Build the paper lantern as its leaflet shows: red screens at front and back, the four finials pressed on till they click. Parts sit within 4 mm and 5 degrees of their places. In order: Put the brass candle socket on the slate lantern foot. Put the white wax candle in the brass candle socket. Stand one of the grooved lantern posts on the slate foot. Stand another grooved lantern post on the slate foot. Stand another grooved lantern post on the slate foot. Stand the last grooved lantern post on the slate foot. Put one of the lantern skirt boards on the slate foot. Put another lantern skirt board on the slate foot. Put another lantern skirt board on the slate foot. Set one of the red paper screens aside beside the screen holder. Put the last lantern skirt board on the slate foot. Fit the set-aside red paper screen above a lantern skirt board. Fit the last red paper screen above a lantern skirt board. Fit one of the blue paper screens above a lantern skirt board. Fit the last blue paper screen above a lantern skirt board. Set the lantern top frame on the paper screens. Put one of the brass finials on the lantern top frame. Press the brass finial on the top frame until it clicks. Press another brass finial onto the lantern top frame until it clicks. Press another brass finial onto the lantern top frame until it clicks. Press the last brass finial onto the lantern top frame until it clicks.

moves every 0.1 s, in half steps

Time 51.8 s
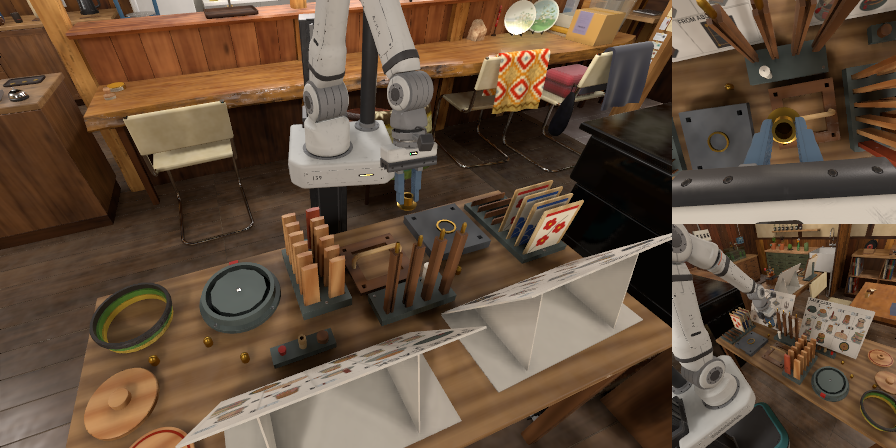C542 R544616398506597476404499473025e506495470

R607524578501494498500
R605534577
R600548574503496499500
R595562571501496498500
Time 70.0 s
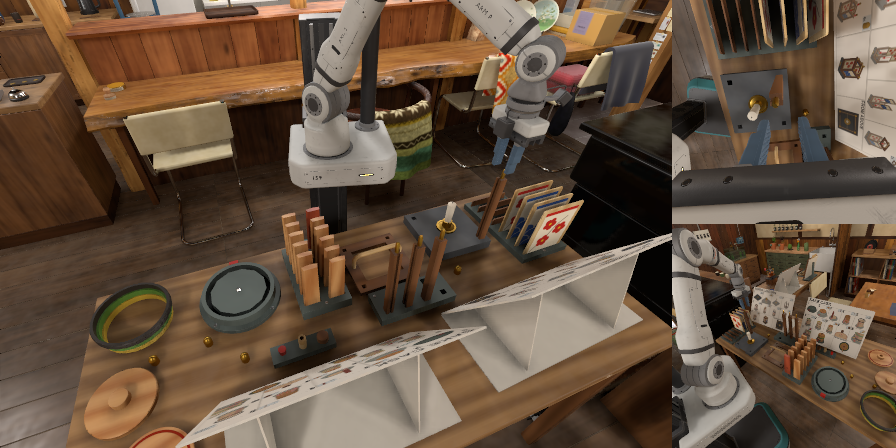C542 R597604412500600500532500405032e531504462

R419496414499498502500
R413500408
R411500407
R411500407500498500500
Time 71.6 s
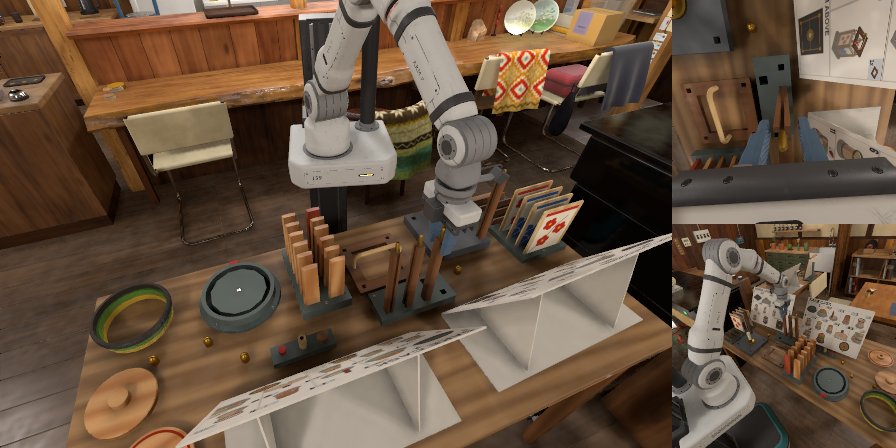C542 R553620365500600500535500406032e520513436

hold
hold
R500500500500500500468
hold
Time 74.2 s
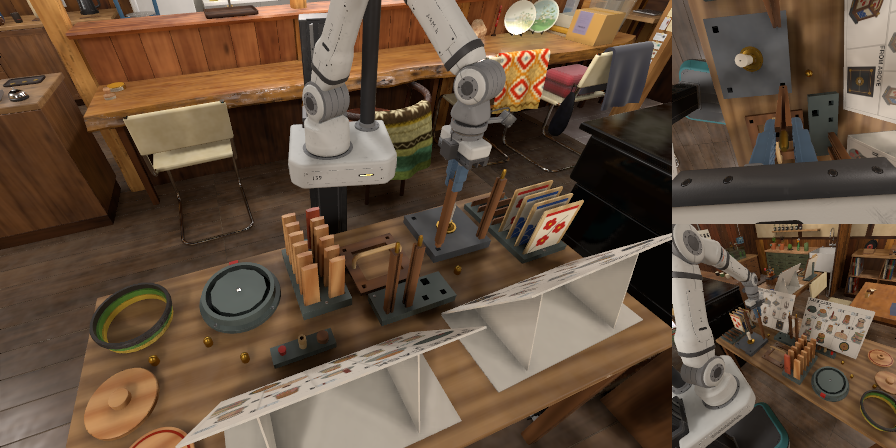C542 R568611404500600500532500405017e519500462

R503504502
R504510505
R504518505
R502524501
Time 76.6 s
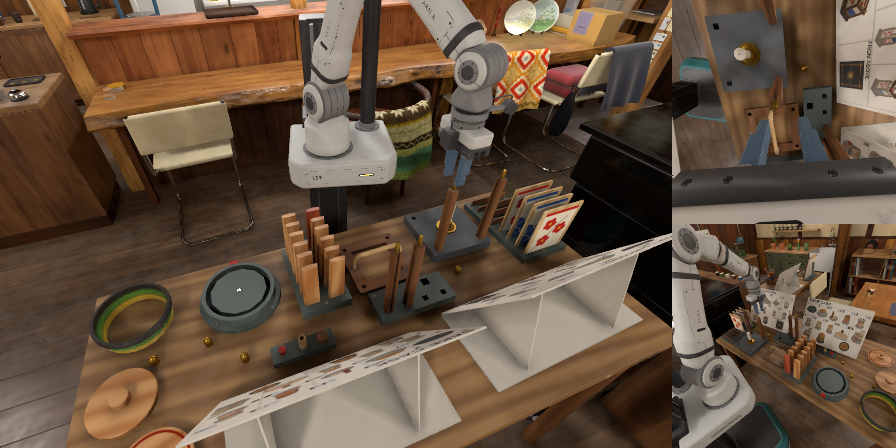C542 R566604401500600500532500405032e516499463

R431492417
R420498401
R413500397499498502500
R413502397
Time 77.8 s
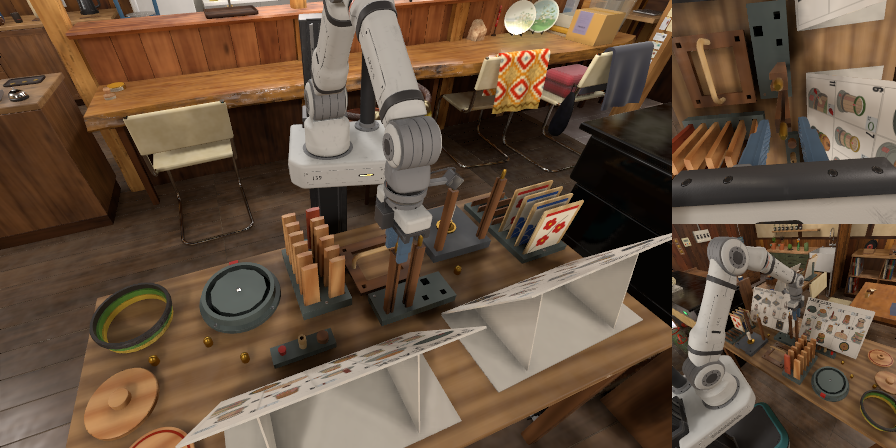C542 R530617357500600500535500406032e509512434

R500532500
hold
R502500501
hold
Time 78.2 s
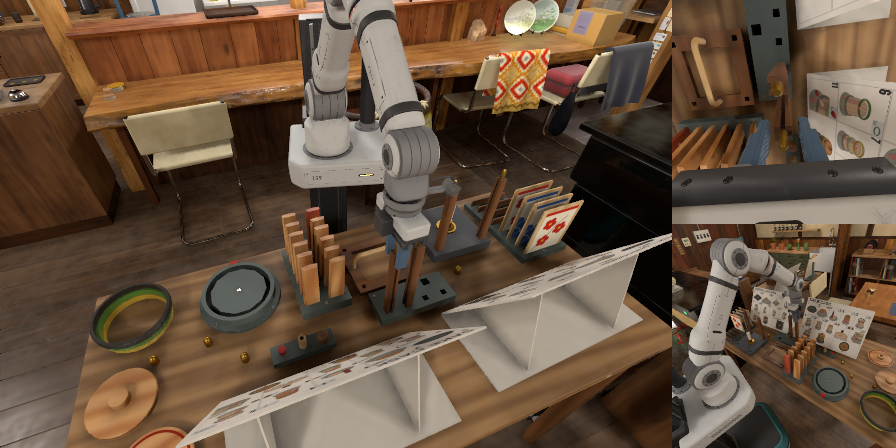C542 R530620357500600500535500406032e510513433

R500500500500500500468
hold
hold
hold
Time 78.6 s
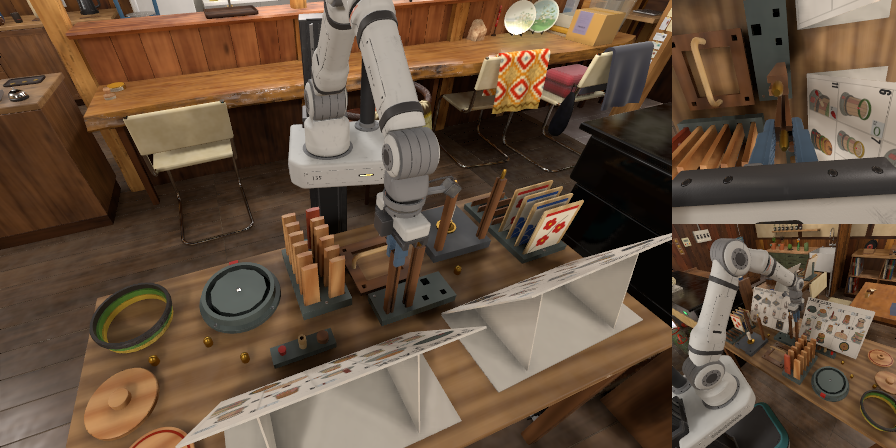C542 R530620357500600500535500406018e510513433

hold
hold
R500494500
R500472500
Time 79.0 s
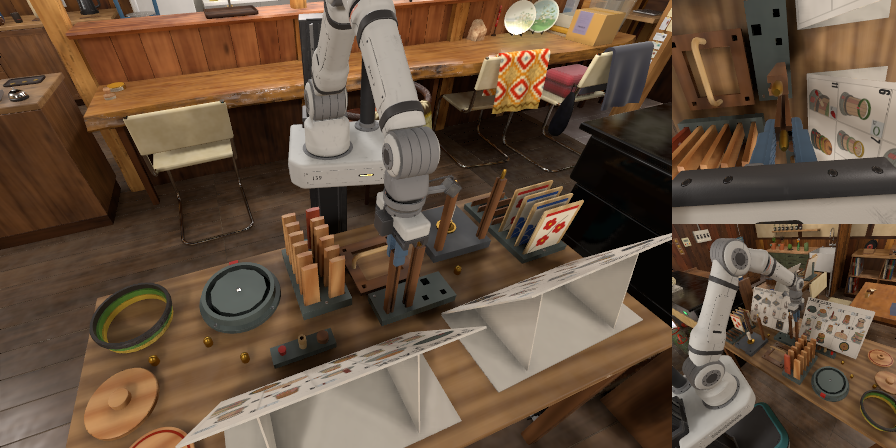C542 R530619357500600500535500406017e510513433

R499444502
R499420509
R501410517
R503426530
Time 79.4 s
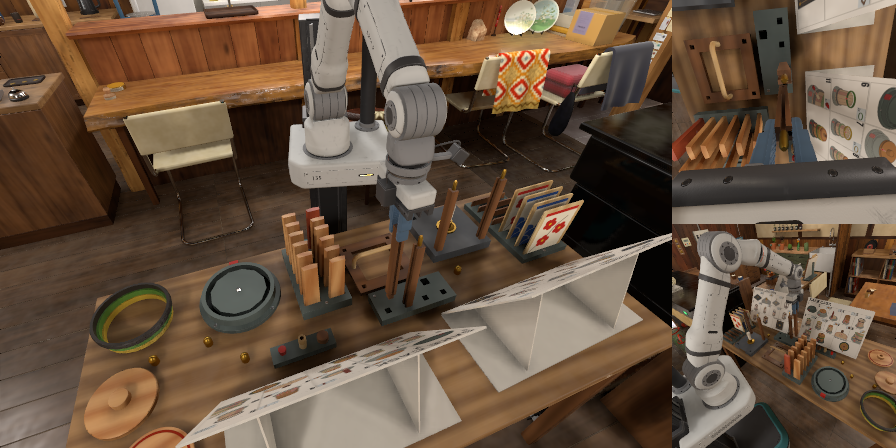C542 R530605358500600500535500406017e508508440

R506454545
R511480567
R518494590
R532498610500502500500
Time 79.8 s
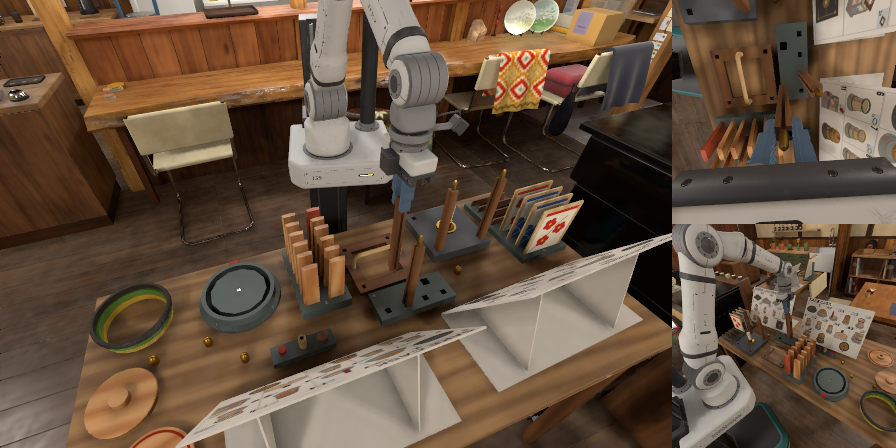C542 R533599375499600500534500406017e507501452

R543498619
R550498623
R552498624
R551498626
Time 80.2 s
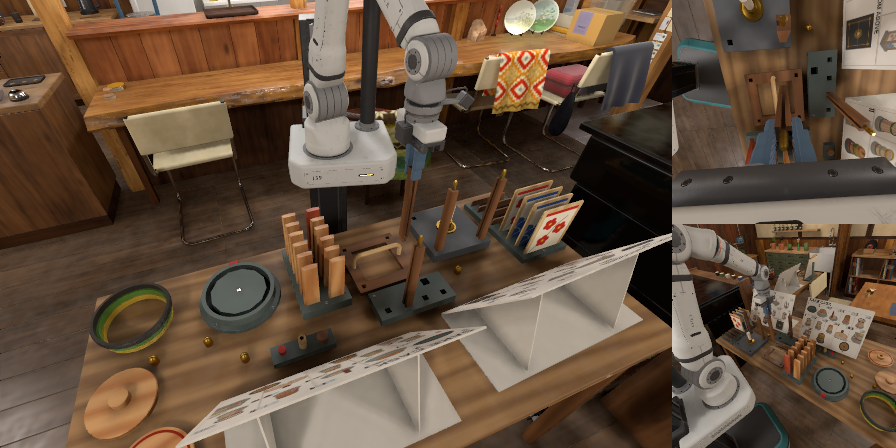C542 R543599401499600499534499406017e505495470

R549500625503502499500
R550504623
R549512620
R543526603
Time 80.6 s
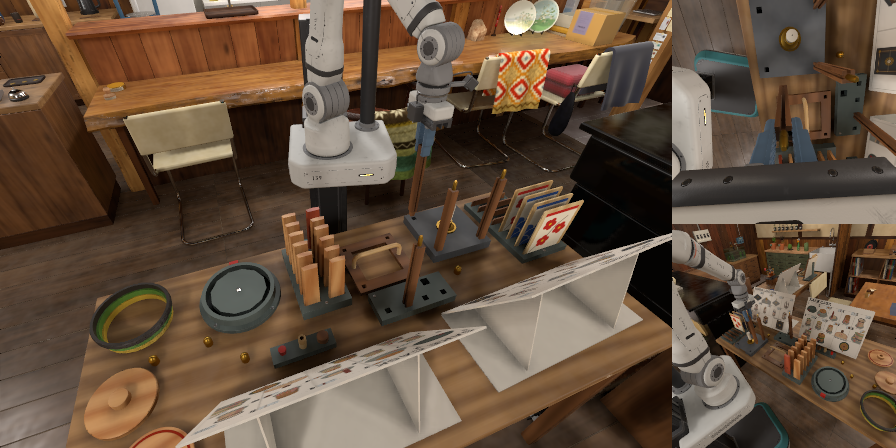C542 R553601426499600499533499406017e501493483

R533540581
R521546550
R512544526
R506532510501500498500
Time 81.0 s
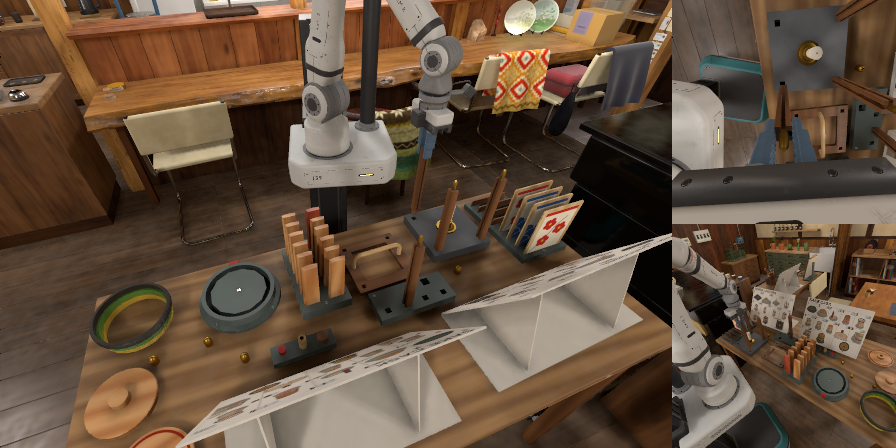C542 R557610436499600500533500406017e503493484

R501518503
R500506500
hold
hold
hold
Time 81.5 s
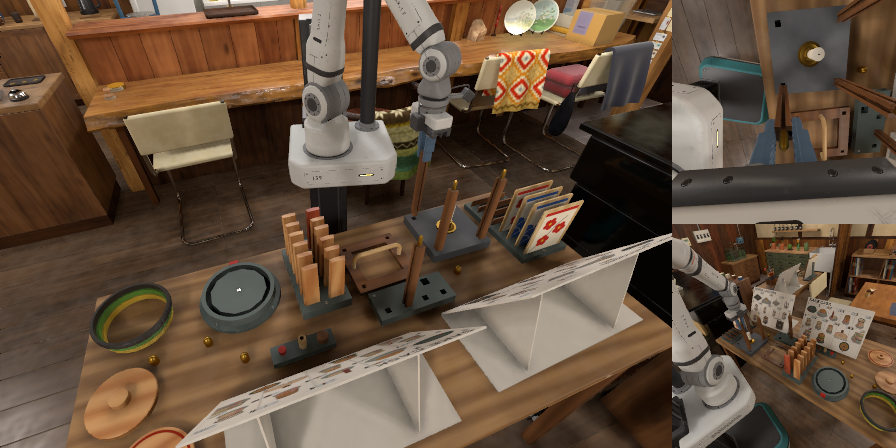C542 R557611436500600500533500406017e504493483

R500506500
R502514501
R502520501
R499524502
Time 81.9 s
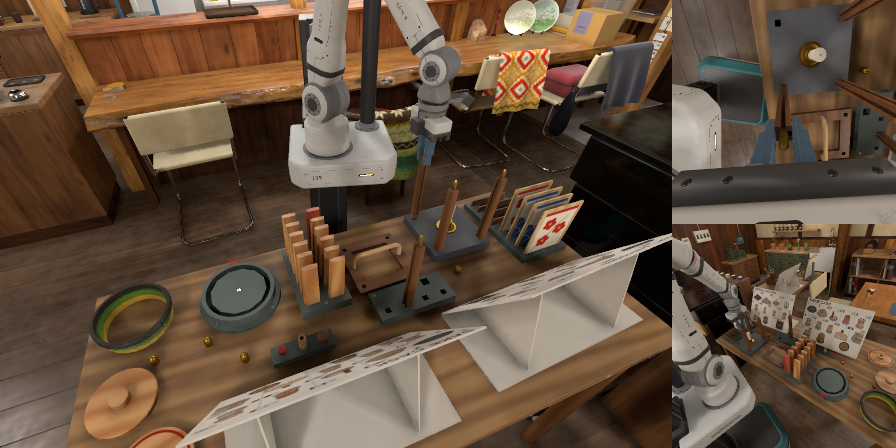C542 R557614436500600500533500406017e506493481

R499524502
R500522500
R500514500
hold
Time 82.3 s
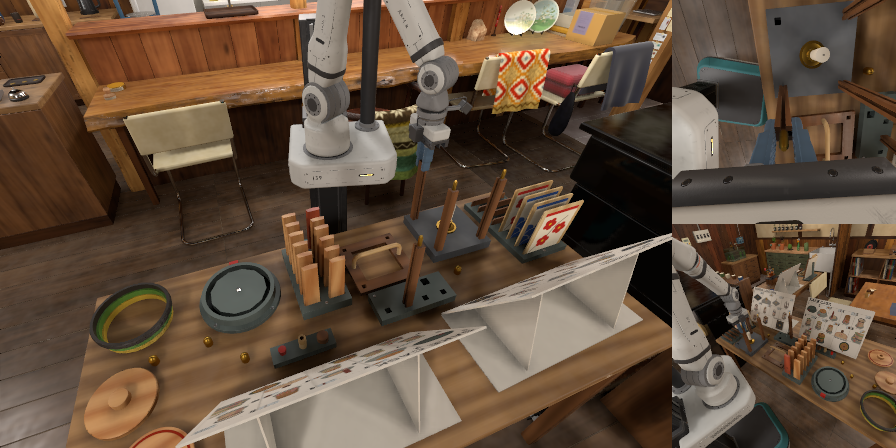C542 R557619436500600500533500406017e508494479

hold
hold
R500500500500500500515
hold
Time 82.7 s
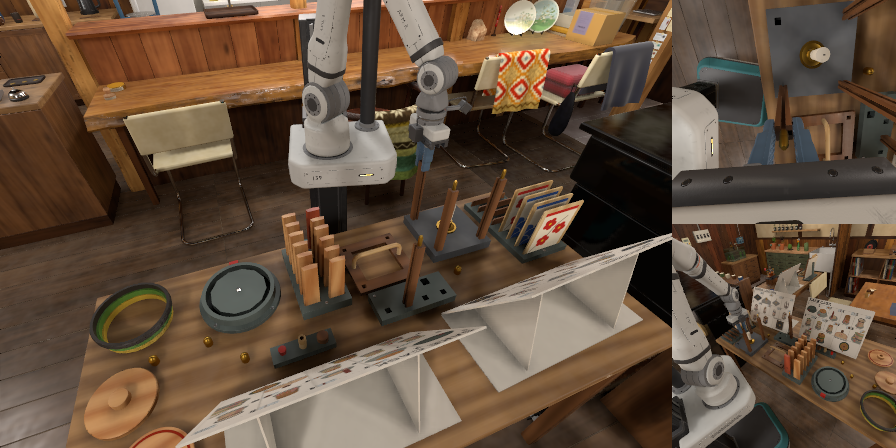C542 R557619436500600500533500406020e508494479

R500498500
hold
hold
hold
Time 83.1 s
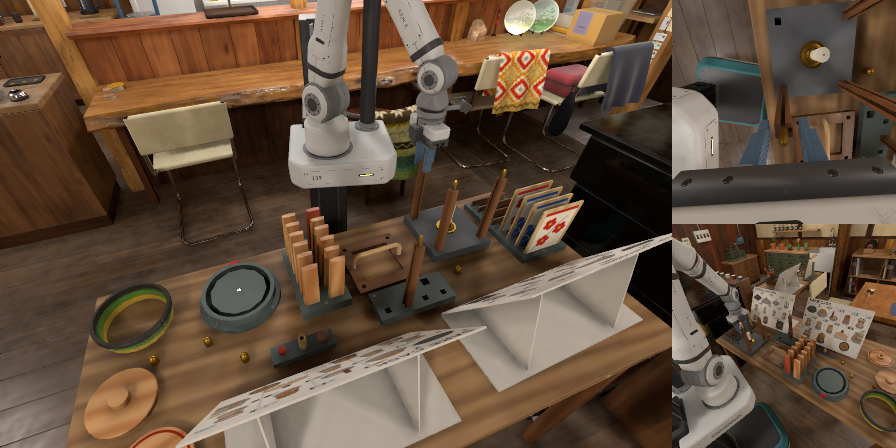C542 R557618436500600500533500406032e508494479

R500474500
R501446498500502500500
R499432495500506500500
R497438486500514500500
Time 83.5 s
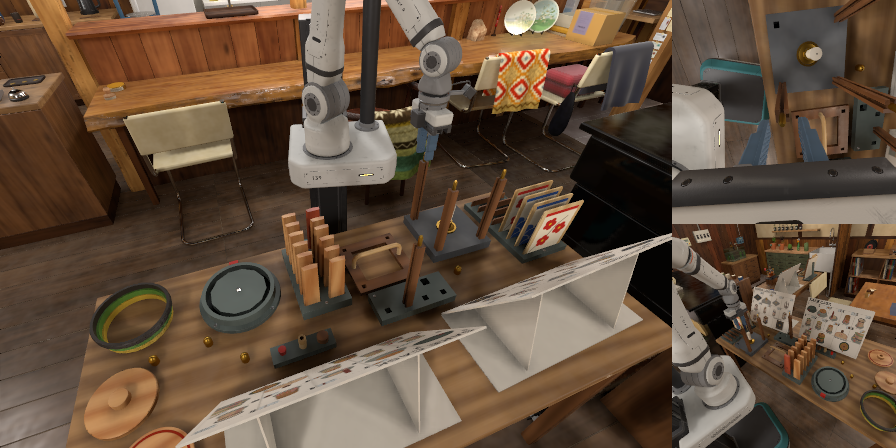C542 R557608436500600500530500405032e503493484

R491458460500528500500
R484478430500540500500
R479492406502552501500
R478498393502560501500
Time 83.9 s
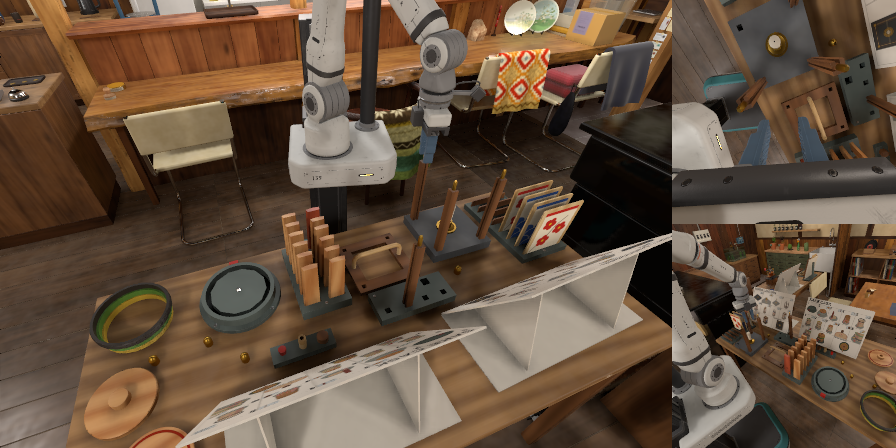C542 R554603420500600501498501400032e503493481

R477500391500562500500
R476500388499562502500
R476502388499562502500
R476502388499562502500
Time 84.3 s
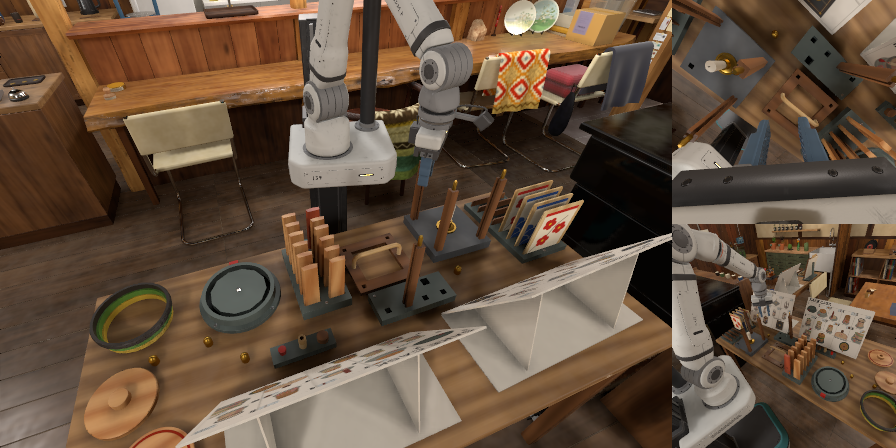C542 R549603397500600501454501411032e509497467

R475502390498562499500
R475500390498562499500
R478502389499562502500
R478506393499560502500
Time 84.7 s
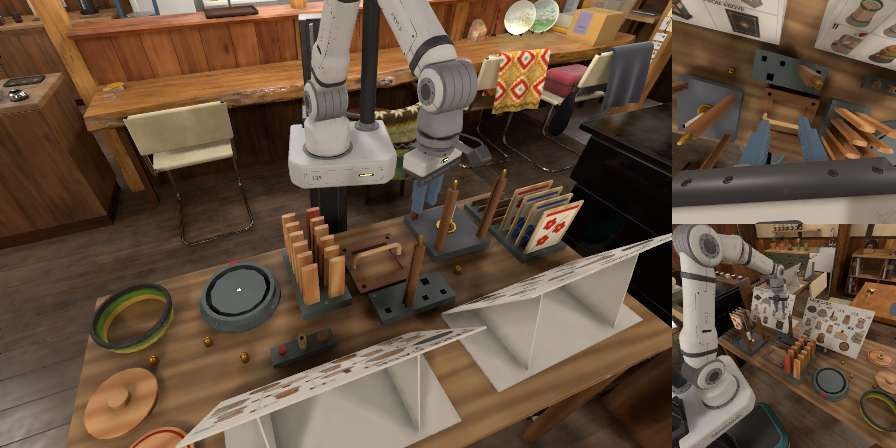C542 R545603376500600501423500436032e512503451

R481516412498552499500
R484526432498542499500
R492546463500528500500
R499564486499514502500
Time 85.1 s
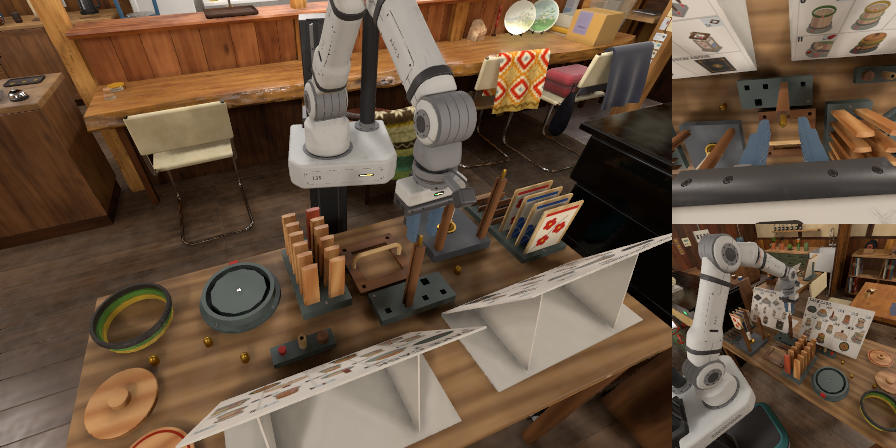C542 R541611361500600501406500465032e513510439

R501564498
R501554503
R499530502
R500510500
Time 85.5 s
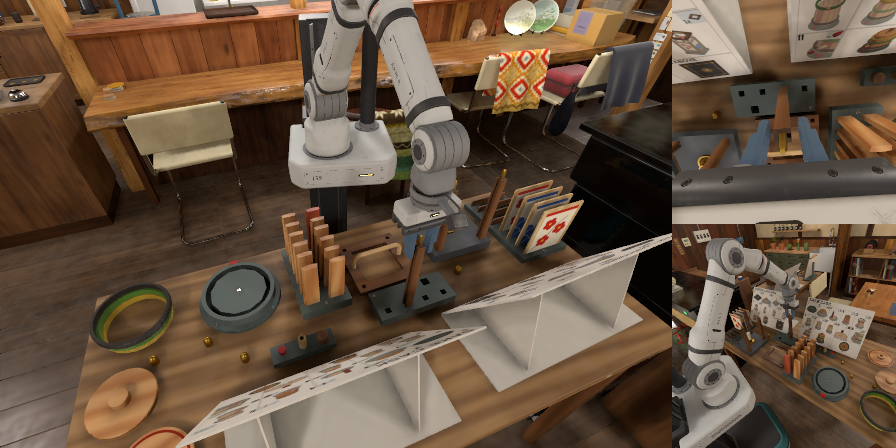C542 R541620361499600500406500465032e515513435

hold
hold
R500500500500500500468
hold
hold
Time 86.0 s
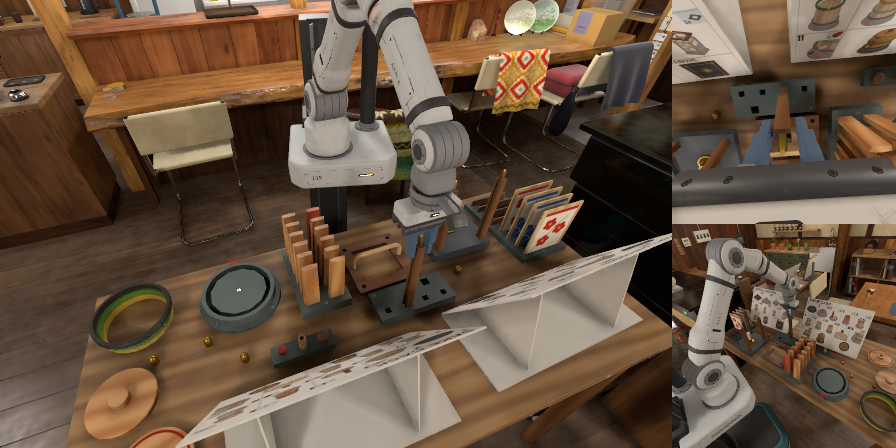C542 R541620361500600500406500465022e515513435

hold
hold
hold
R499486502
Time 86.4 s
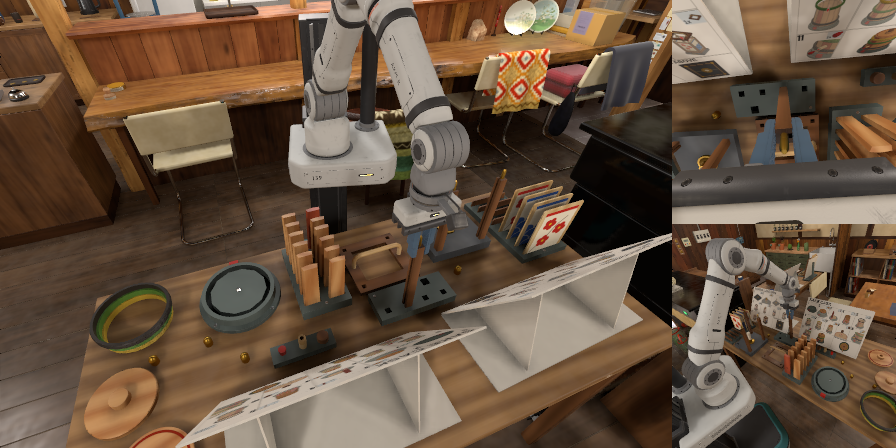C542 R541620361500600500406500465017e515513435

R499462502
R504448512500494500500
R512452531500482500500
R523468558500468500500
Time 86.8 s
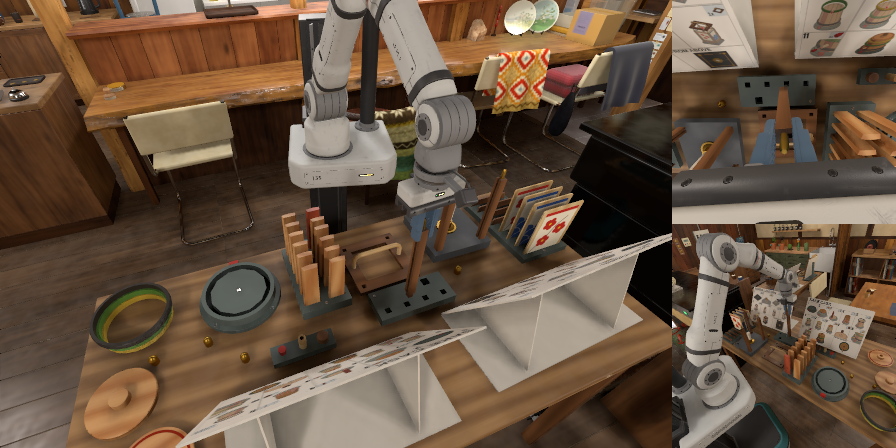C542 R543611365500600500410500457017e514509440

R534482591500456500500
R542492613500450500500
R546496625500446500500
R547498628502444501500
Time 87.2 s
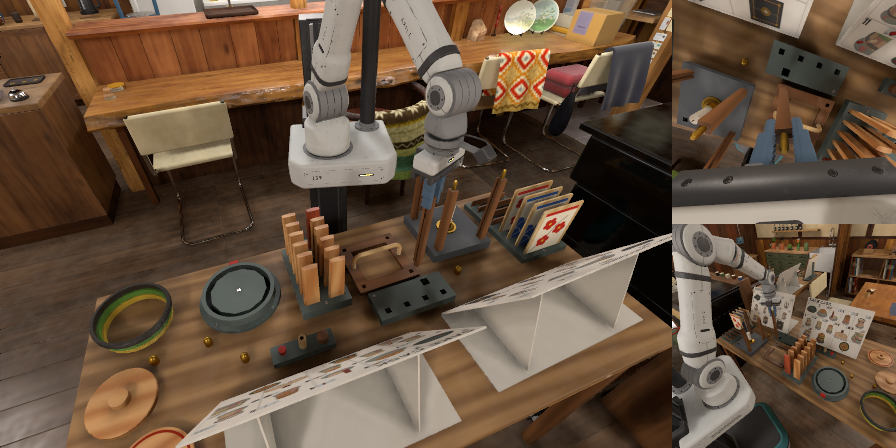C542 R552609389500600499432499427017e514501455

R547498628503444499500
R548500626503444499500
R549500629501444498500
R549500629500444500500
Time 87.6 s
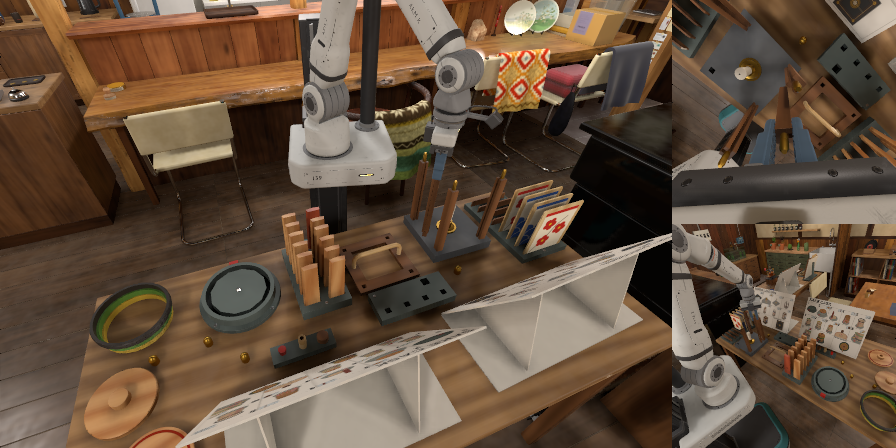C542 R562609416500600499467499406017e512496470

R547498628502444501500
R550498616503446499500
R554500600503452499500
R568500578501456498500
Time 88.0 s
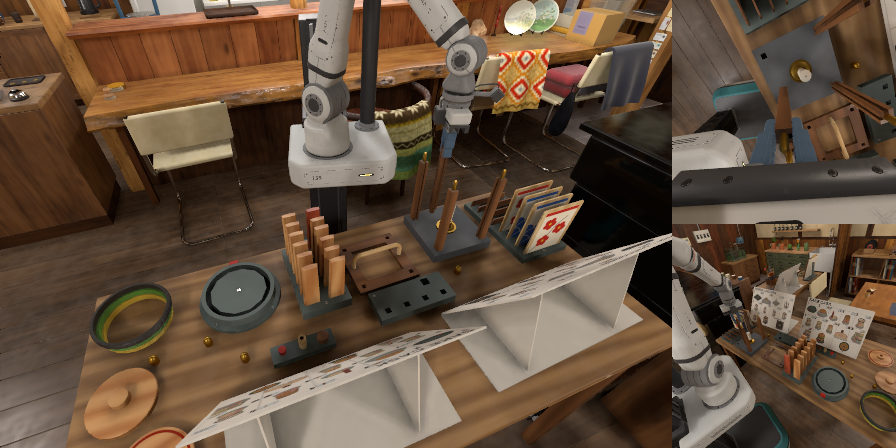C542 R572609439499600500504500400017e511494480

R583500556501458498500
R582502538503462499500
R567506524502470501500
R546508513500480500500
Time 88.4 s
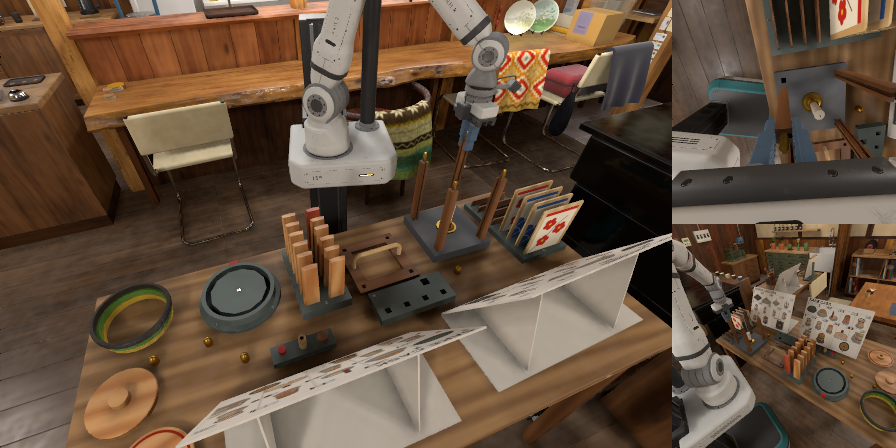C542 R588610447499600500529500404017e520496479

R525510505499490497500
R509508501501496498500
hold
hold
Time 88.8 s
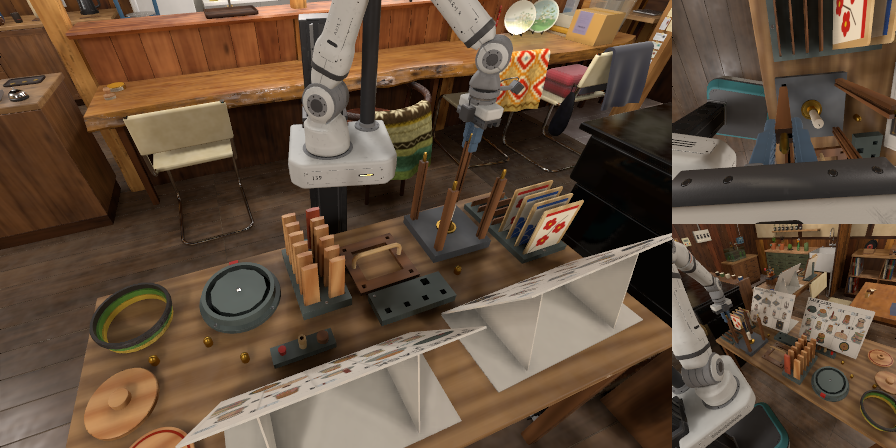C542 R590611447500600500532500405017e523497478

hold
R503506499
R504514500
R504522500
R500526500
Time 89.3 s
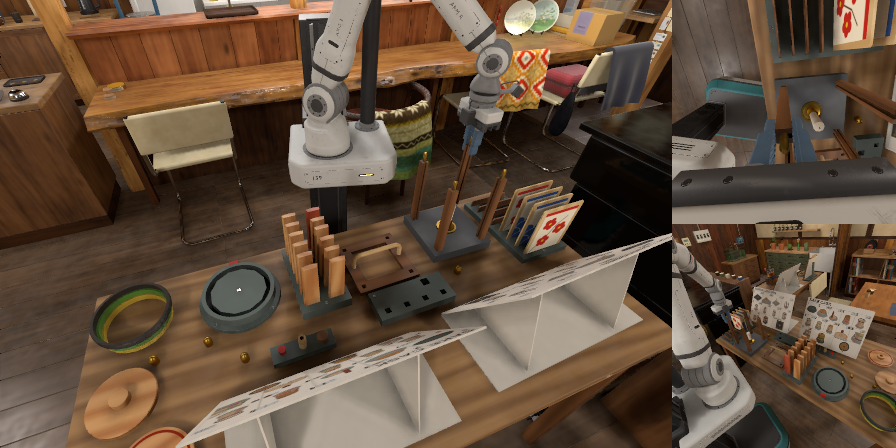C542 R590613447500600500532500405017e525498478

R500526500
R500524500
R500516500
hold
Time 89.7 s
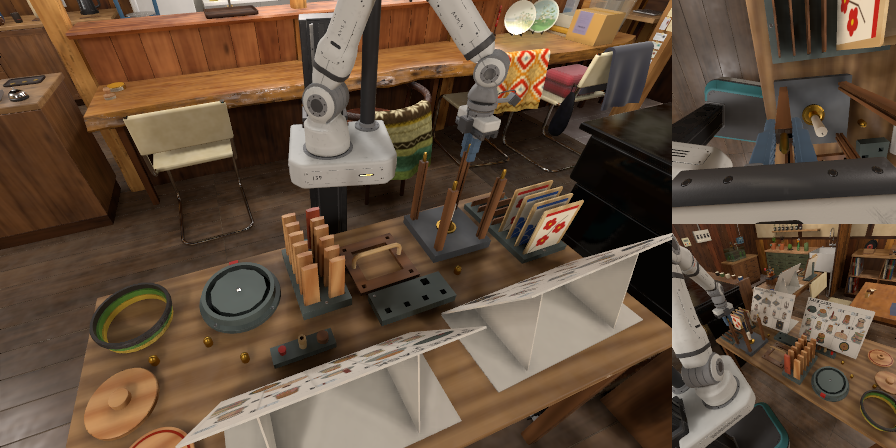C542 R590619447500600500532500405017e527499476

hold
R500502500500500500515
hold
hold
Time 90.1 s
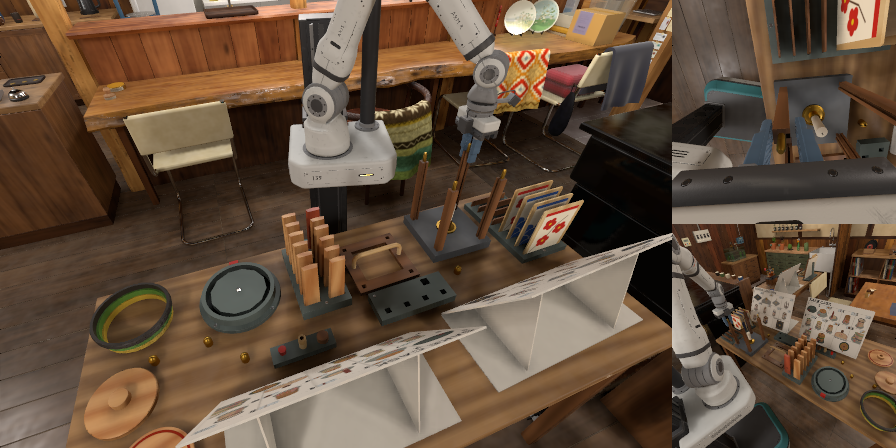C542 R590619447500600500532500405030e527499476

hold
R500498500
hold
hold
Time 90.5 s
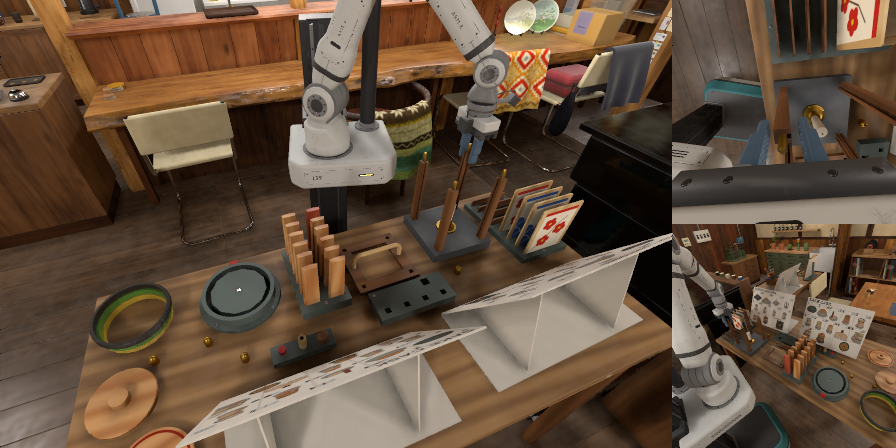C542 R590619447500600500532500405032e527499476

hold
hold
hold
hold
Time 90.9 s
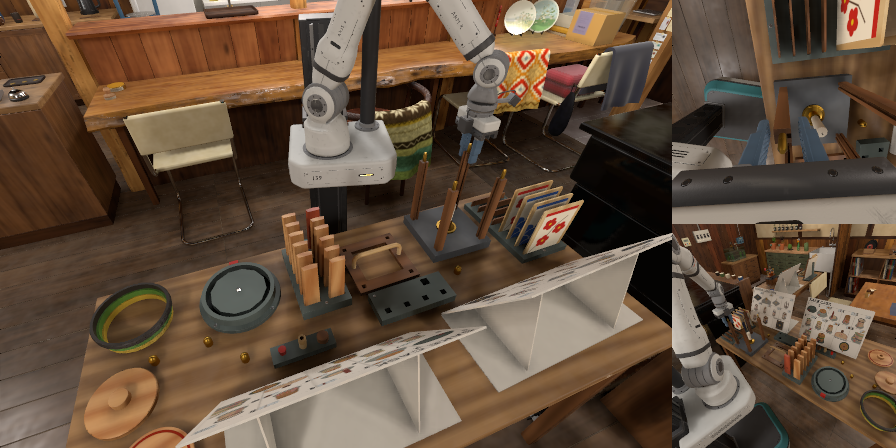C542 R590619447500600500532500405032e527499476

hold
hold
R500470500500500500484
R500442500
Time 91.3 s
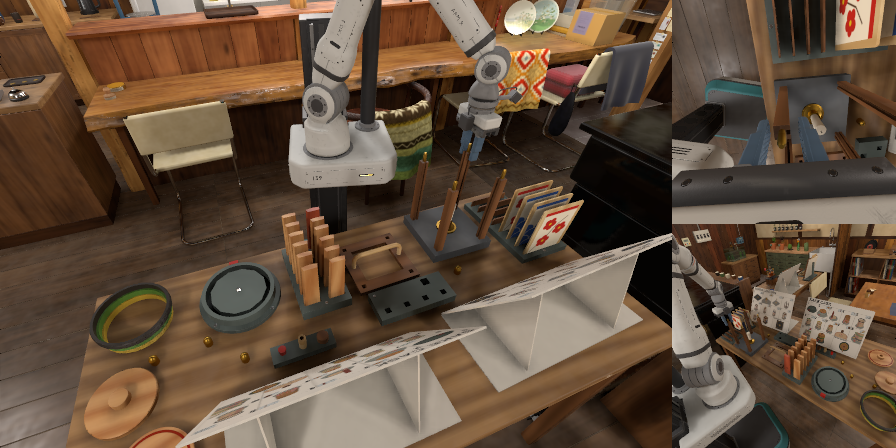C542 R591615447500600500532500405028e526499477

R505428503
R515436506
R546458516
R571482526
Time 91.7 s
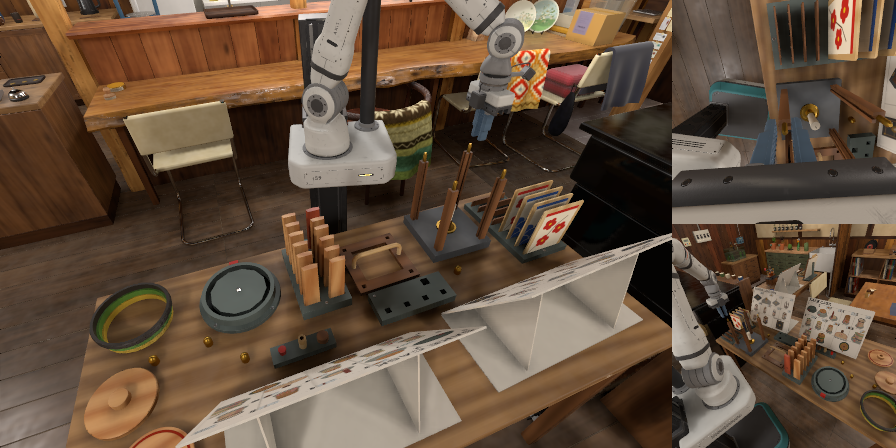C542 R597604449500600500532500405016e522497480

R581510532500498500500
R579534531
R570568528
R561598523
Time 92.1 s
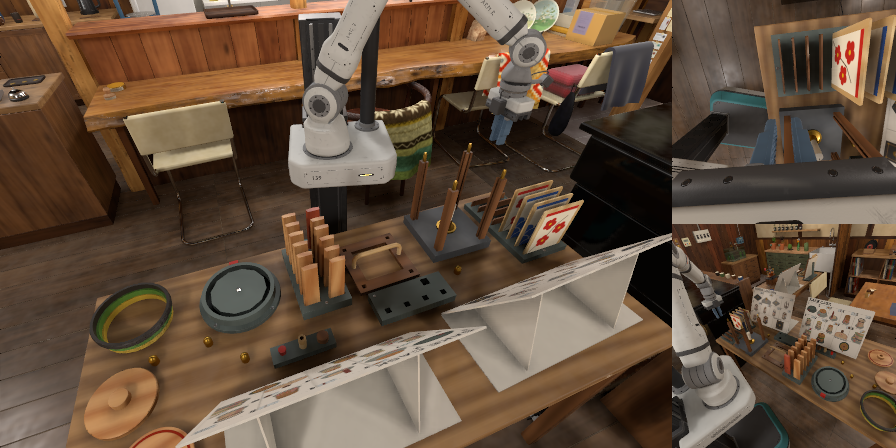C542 R611611455500600500533500406016e537503478

R546622516500498500500
R531632511
R516634508
R510628503501498498500
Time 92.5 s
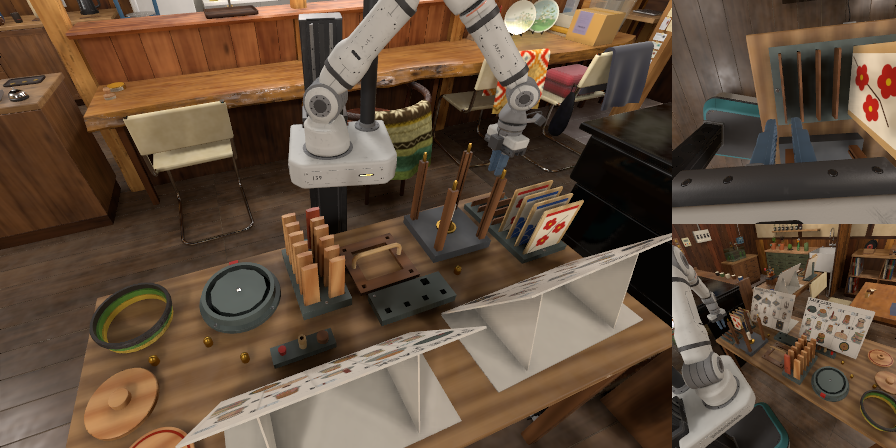C542 R619641458499600500534500406016e555515475

R504604500
R500572500
R497536501
hold
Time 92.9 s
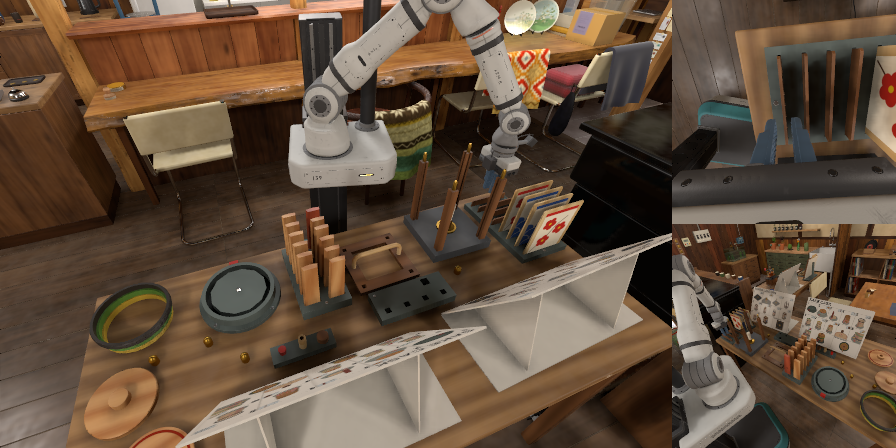C542 R619654458500600500535501406016e563523473

R500500500
hold
R500504500
R500522500
R500540500
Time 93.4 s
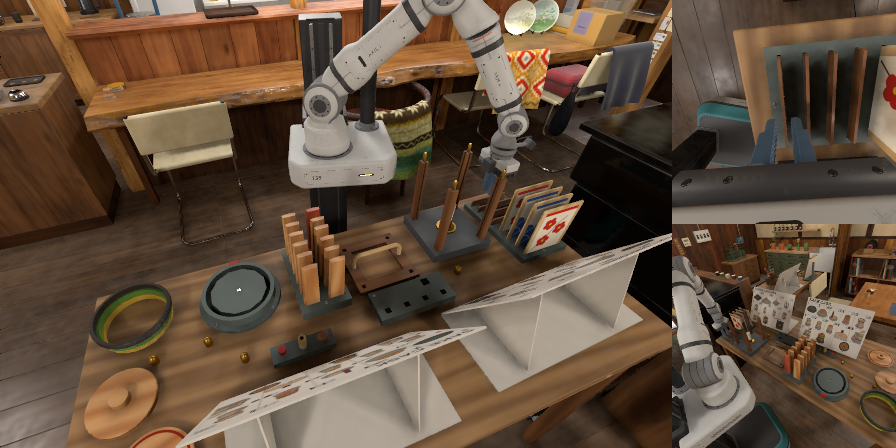C542 R619656458500600500535500406016e564524473

R500548500
R499546502
R497528501
R500510500498500499500
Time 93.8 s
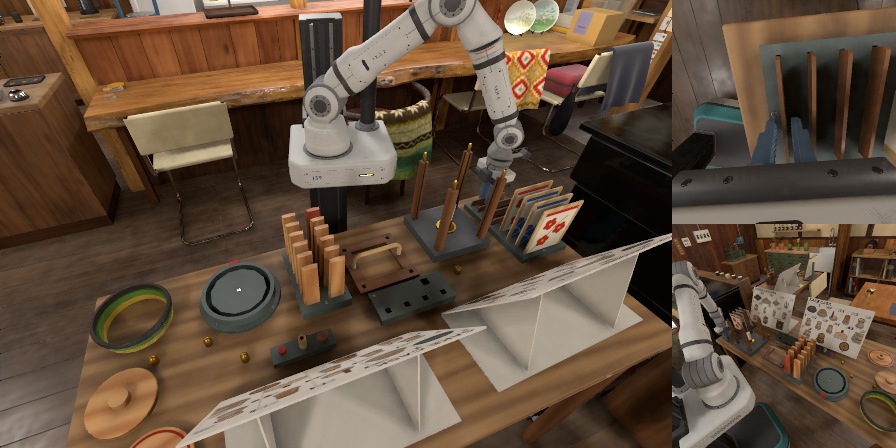C542 R619665458500600500535500406016e569529472

hold
hold
R500498500500500500484
hold
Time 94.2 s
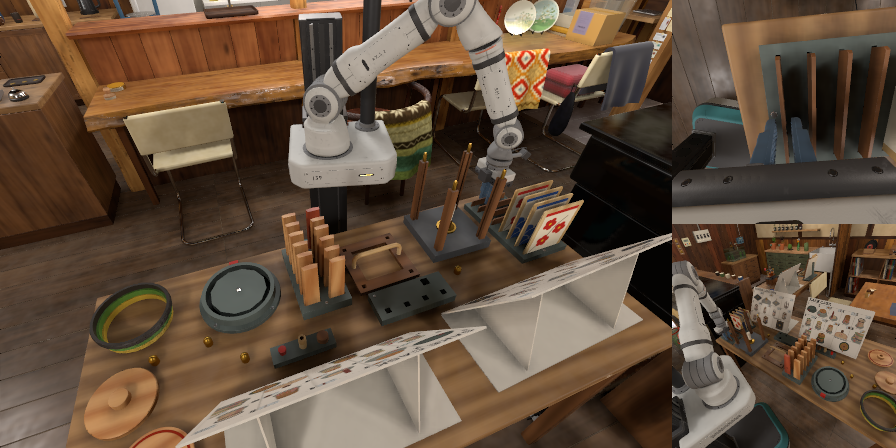C542 R619665458500600500535500406016e569529472

hold
hold
hold
hold
R500498500
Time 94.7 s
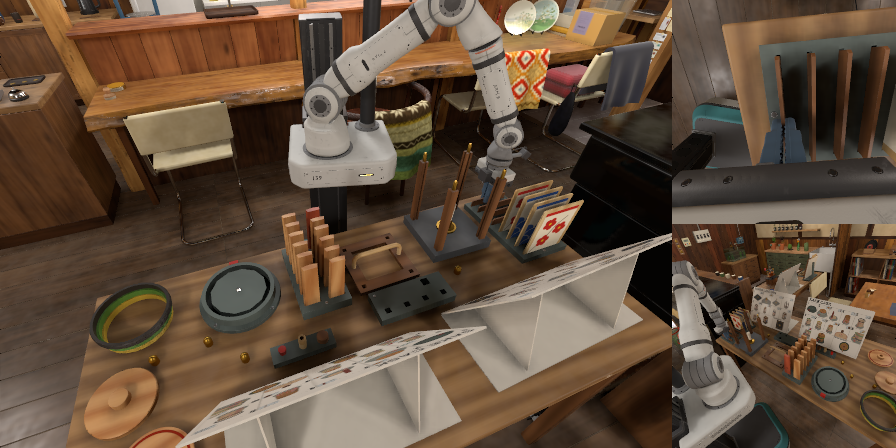C542 R619664458500600500535500406003e569529472

R500480500
R500456500500504500500
R498424499500518500500
R497402498502534501500
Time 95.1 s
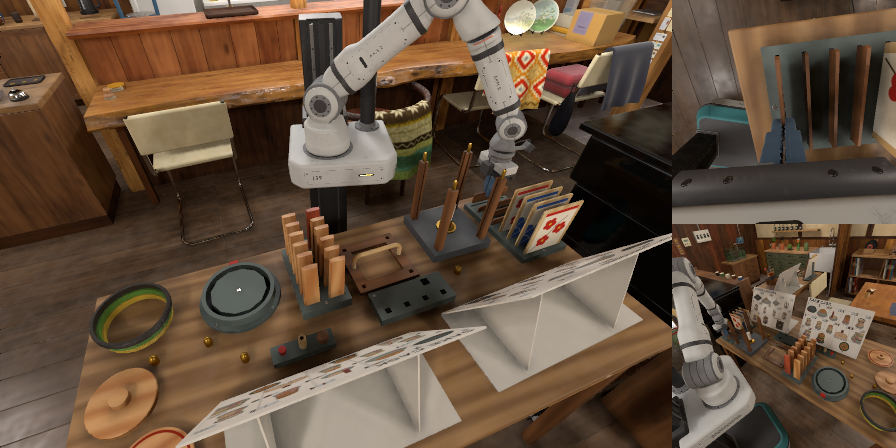C542 R619658458500600500532500405003e564524473

R493384496502546501500
R490376494500552500500
R483372490500554500500
R473374486502552501500
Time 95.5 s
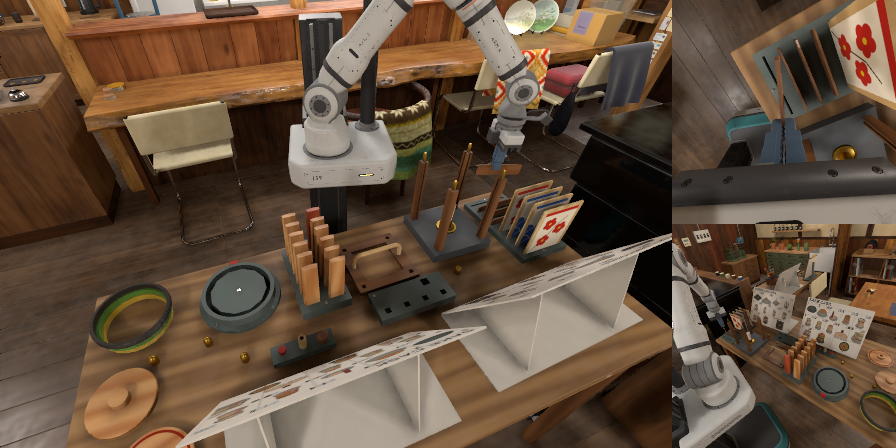C542 R617630457500600500494500400003e549511476

R462378477502552501500
R452386471501552503500
R438404463499552502500
R426424453500550500500
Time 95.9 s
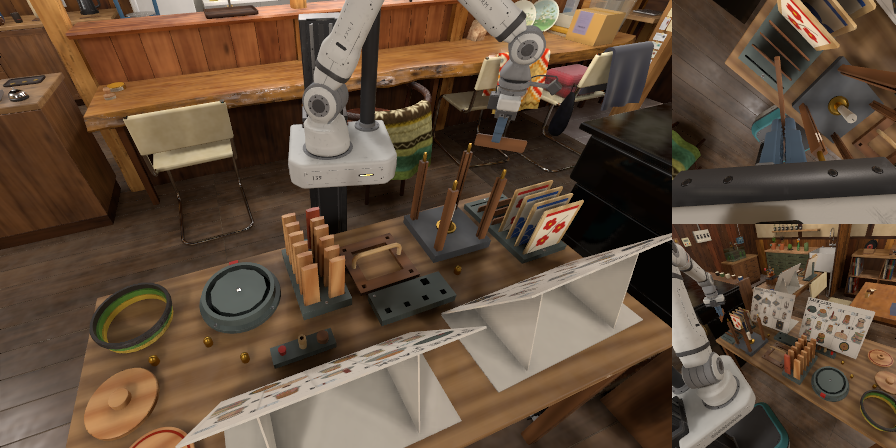C542 R607606451500600500456500410003e532501478

R412448445500548500500
R400470440502550501500
R394488436501552503500
R390498434499552502500
